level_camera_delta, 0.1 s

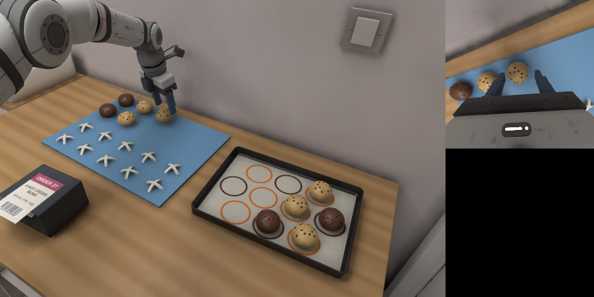R -160 495 816, 12 98 12, 71 0 -71, 64. Base. Camera 558, 2 63 78, 100 -4 0

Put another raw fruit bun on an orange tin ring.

R496531502500500500497 B500500500
